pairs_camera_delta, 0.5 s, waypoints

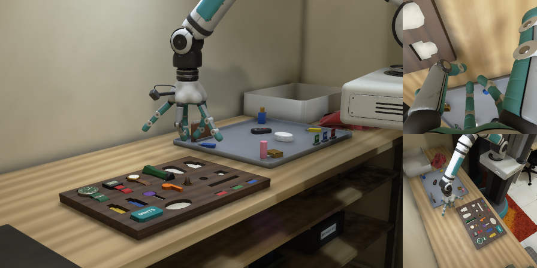R -37 1 1354, 0 97 24, 41 -22 89, 32, tips 0 -24 146, 113 -37 129, 14 19 146, -14 19 146, -107 -35 135. Base. Camera 1179, -1 -97 -24

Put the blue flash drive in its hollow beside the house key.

position x=+52 y=-5 z=+104 rotation rx=+0.5 ry=-7.6 rz=-1.9 grip=+1 thumb thumb_x=+0 thumb_y=-1 thumb_z=+0 index index_x=+0 index_y=+0 index_z=+0 middle middle_x=+0 middle_y=+0 middle_z=+0 ring ring_x=+0 ring_y=+0 ring_z=+0 little little_x=-3 little_y=-1 little_z=-3 | base forward=+0 left=+0 turn_left=+0.0
